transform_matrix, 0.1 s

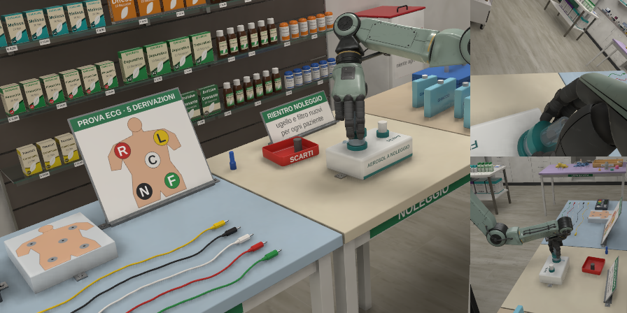R 509 222 971, 0 0 -100, -61 79 0, 42, tips 20 26 148, 31 86 150, 8 87 150, -14 51 67. Base. Camera -396 1202 1452, 77 -51 -37, -59 -80 -12
matrix: -0.794 -0.608 0.005 0.509 -0.608 0.794 0.004 0.222 -0.006 0.000 -1.000 0.971; gripper: 0.042; thumb: 0.020 0.026 0.148; index: 0.031 0.086 0.150; middle: 0.008 0.087 0.150; ring: -0.014 0.051 0.067
base: 0.000 0.000 0.000

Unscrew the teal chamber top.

matrix: -0.799 -0.601 0.005 0.510 -0.601 0.799 0.004 0.222 -0.006 0.000 -1.000 0.971; gripper: 0.028; thumb: 0.020 0.028 0.148; index: 0.031 0.085 0.150; middle: 0.008 0.086 0.150; ring: -0.014 0.051 0.068
base: 0.000 0.000 0.001
